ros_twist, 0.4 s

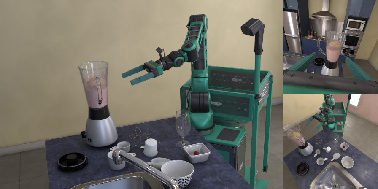R 694 -270 329, 75 -62 -22, -64 -76 -3, 128. Camera 2224 701 932, -80 -47 -36, -49 87 -6

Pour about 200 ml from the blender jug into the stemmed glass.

twist: {linear: {x: 0.097, y: -0.122, z: -0.035}, angular: {x: 0.01, y: 0.08, z: -0.16}}
gripper: {position: 0.128}
